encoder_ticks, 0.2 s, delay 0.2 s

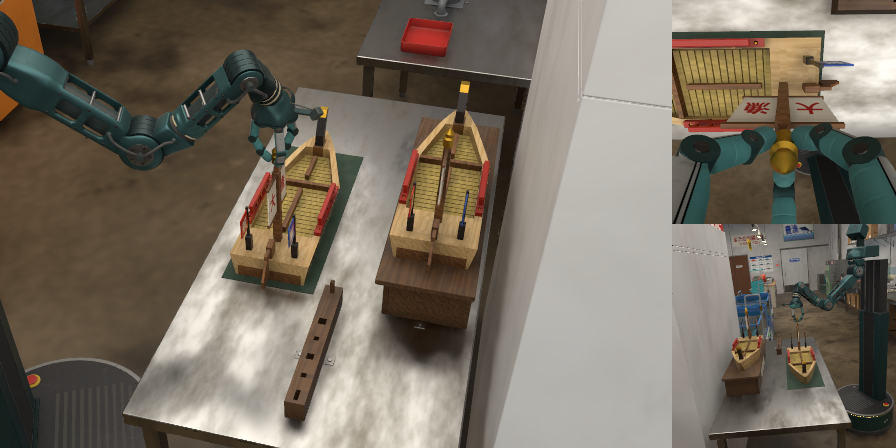R joints 10 43 92 26 -101 150, 607 -44 300, 2 -1 -100, -84 -54 -1, 16, tips 0 -16 152, 14 8 153, -14 8 152. Torso joints 760. Base. Camera 379 -1452 1294, 19 75 -64, 97 -23 2
2158,2541,3089,2342,900,3754,16,0,-16,152,14,8,153,-14,8,152,760,0,0,2048

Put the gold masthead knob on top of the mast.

2154,2523,3080,2329,920,3751,1,0,-6,148,0,-1,145,-2,1,145,760,0,0,2048
